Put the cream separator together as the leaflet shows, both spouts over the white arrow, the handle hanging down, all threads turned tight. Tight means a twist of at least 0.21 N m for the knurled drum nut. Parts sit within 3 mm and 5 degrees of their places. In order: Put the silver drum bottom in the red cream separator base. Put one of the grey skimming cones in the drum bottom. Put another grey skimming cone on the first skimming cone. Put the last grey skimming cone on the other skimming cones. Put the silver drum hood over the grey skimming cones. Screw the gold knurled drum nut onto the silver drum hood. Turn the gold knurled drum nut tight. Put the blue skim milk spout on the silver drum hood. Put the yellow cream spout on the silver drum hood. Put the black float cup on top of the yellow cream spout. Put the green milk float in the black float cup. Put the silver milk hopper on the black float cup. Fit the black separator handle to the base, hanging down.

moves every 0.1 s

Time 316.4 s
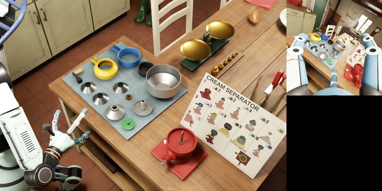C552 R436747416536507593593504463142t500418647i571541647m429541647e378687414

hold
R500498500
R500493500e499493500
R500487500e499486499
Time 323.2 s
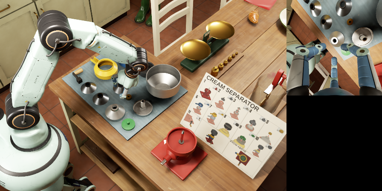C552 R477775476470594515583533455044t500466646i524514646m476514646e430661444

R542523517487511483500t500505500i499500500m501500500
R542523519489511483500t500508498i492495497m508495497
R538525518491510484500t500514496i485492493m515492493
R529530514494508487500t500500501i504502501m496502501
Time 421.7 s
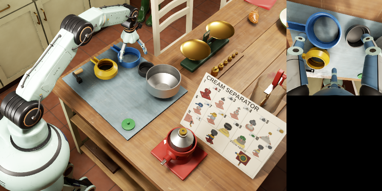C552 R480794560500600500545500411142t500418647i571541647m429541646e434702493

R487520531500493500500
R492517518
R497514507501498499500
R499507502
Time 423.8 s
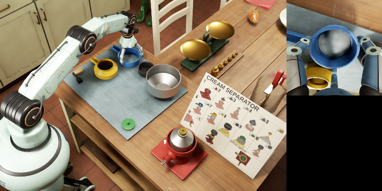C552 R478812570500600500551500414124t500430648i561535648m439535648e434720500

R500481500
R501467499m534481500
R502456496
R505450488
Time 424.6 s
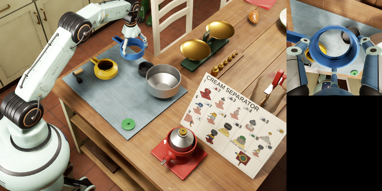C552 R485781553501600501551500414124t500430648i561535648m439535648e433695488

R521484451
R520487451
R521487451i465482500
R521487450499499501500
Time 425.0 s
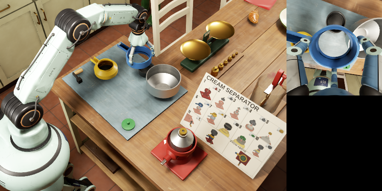C552 R494775531500600501552501414124t500430648i561535648m439535648e435682476

R521487450
R521487451
R520487451
R520487451
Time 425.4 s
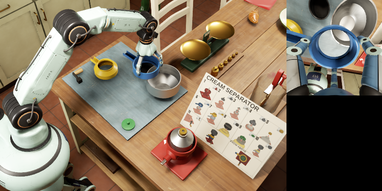C552 R503770509500600501552501415124t500430648i561535648m439535648e437675464

R520487451
R521487450499499499500
R521487450
R521487450
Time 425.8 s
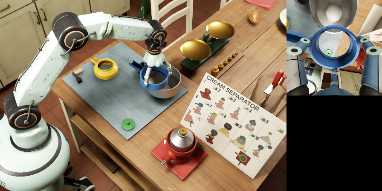C552 R511765490500600500553500415124t500430648i561535648m439535648e438670454

R520488451
R521490450
R522492449
R521495450
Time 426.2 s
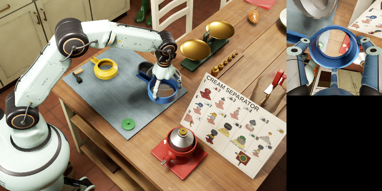C552 R522760465500600500553500415124t500430648i561535648m439535648e441669445

R521497450
R521497450499499500500
R520497450
R521498449
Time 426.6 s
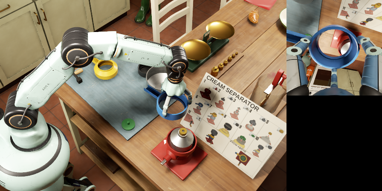C552 R531759443500600500554500416124t500430648i561535648m439535648e447672436

R521499449500500500500
R520503451
R519508455
R513520470
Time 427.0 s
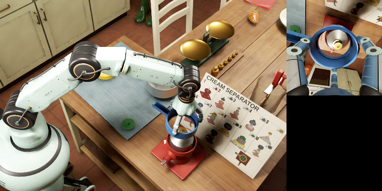C552 R540762423500600501554501416124t500430648i561535648m439535648e454679427

R506531485m535482500
R502528496
R501518500
R500509500
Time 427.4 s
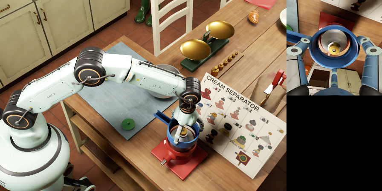C552 R541773420500600500554500416124t500430648i561535648m439535648e458683425

hold
R499499500500499500500
hold
hold
hold
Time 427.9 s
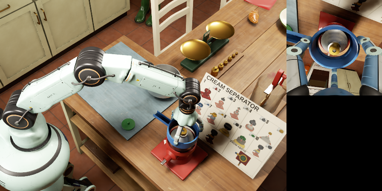C552 R541773420500600500555500416124t500430648i561535648m439535648e458683425

R500505501
R500510501501499500500
R500515501
R500516500
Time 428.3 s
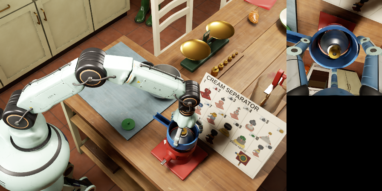C552 R541776421500600501555501417124t500430648i561535648m439535648e459684425

R500514500
R500511500
R500509500
R500506500
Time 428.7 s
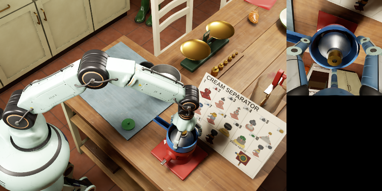C552 R541783421500600501555501417124t500430648i561535648m439535648e461686425

R500503500
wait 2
Rt500512501i482491502m518491502
R500499500t500499500i500500501m500500501
Rt500498500i502501500m498501500
Rt500496500i503502500m497502500
Rt500493500i506503500m493504500
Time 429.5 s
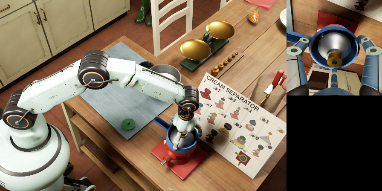C552 R541783421500600501555501417130t500428648i564537648m437536648e461686425

Rt500490499i507504499m492505499
Rm494503499
Rt500496499
R500495500
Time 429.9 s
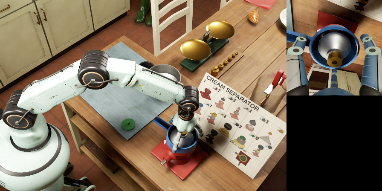C552 R541783421500600501555501417142t500418647i570540647m429541647e461686425

R500487500
R499476501
R497465503t500501500m501500500
R490467513500502500500t500512500i490494500m510494500
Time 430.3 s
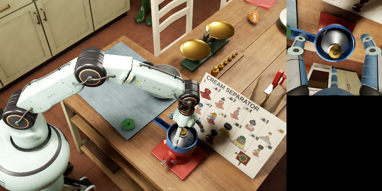C552 R540776421500600501555501417142t500418647i570541647m429541647e458682425

R480477527500504500500m510494500
R472489537500505500500t500511499i491495499m510495499
R469496541500506500500t500507499i492496499m508495499
R468501542500507501500t500506500i497498500m504498500
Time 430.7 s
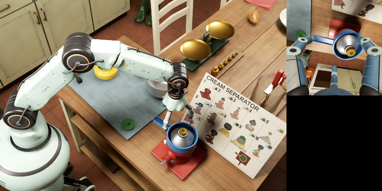C552 R529767436501600501549500413120t500432646i559534647m442534646e448672432

R469504542500507501500t500505500i496498500m504498500
R469507542500506500500t500497501i495497501m506497501
R469509542500506500500t500506501i483490500m518490500
R469510542501506501500t500501500i499500500m501499500
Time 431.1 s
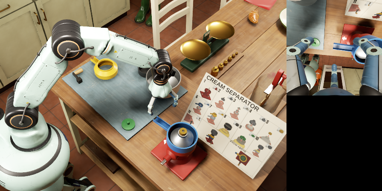C552 R515770454501600500540499408107t500434647i552530647m449530647e439666440

R469511542501506501500t500511500i489494500m510494500
R470512541501506500500t500499499i508505499m491505499
R470512541500506500500i506503499
R469512541500506501500
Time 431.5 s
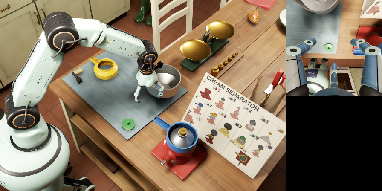C552 R501775472501600500531499405103t500439647i551529647m450529647e433664447

R469512542501506501500m496502500
R470511541501506500500
R469512541501506500500
R469512542501507501500
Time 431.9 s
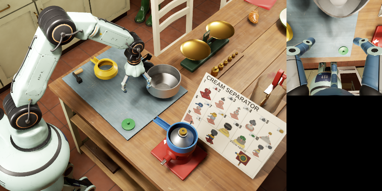C552 R488780491501600500522500402110t500437647i554531647m445531647e428664455

R469512541500507501500
R469512542500506500500
R469511541501506500500
R469511542501506501500
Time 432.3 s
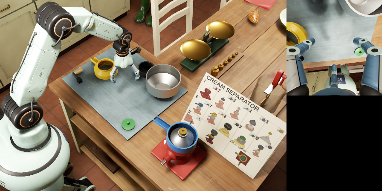C552 R474785509501600499512499401110t500437647i554531647m446531647e425666463

R469512542501506501500
R469512541501506500500
R469511541501506500500
R469511542501506500500
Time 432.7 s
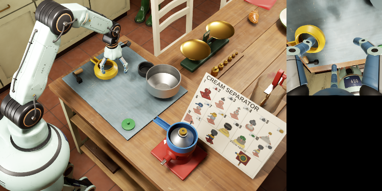C552 R460790527500600500503500400110t500437647i554531647m446531647e421671474

R469512542501506500500
R471513538501506501500
R475513533501505501500
R483513523500503500500
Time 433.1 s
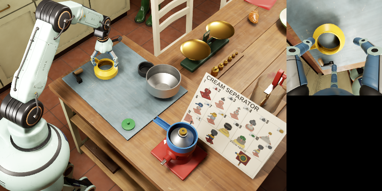C552 R447796544500600500494500400110t500437647i554531647m446531647e417678484

R492512510
R498509503
hold
hold
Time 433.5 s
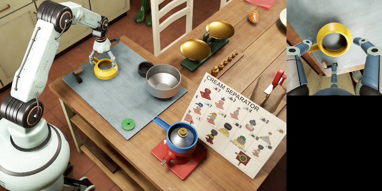C552 R445800547500600499493499400110t500437647i554531647m446531647e417680487

hold
hold
R501505499
R502511499
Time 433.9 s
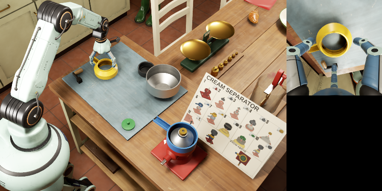C552 R445801547500600500493500400110t500437647i554531647m446531647e417681487

R502516500
R502517500t500509500i495497500m505497500
R501514500t500514500i489494500m510494500
R500509500m510494500
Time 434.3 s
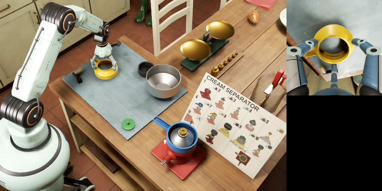C552 R446808547500600500493500400094t500446647i548528647m451528647e419684490

R500504500t500499500i498499500m502499500
Rt500503500i493496500m508496500
Rt500512499i483490498m518490498
Rt500519498i476486496m525486496
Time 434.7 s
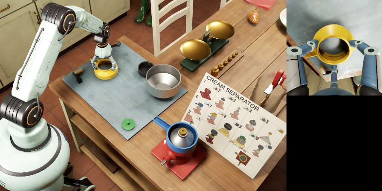C552 R446808547500600500493500400087t500447647i543525647m455526647e419685490

Ri479488496
Rt500524497i475485494m528484494
hold
Rt500523497i475486494m527484494
R500499500t500521496i476486494m526484494
R500493500
R501484498t500520497i478486495m525485495
